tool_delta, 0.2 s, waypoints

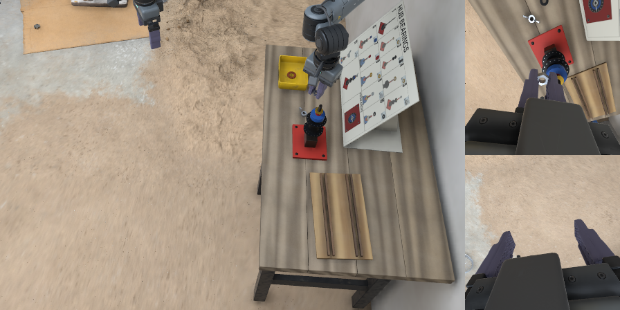R -197 1056 1097, 0 100 0, 42 0 -91, 94. L 298 1118 943, 0 100 0, 78 0 -62, 16. Base. Camera 2153, 4 84 54, 100 -5 0

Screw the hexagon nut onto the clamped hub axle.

R500500500500501500500 L480531496500500436484 B500500500
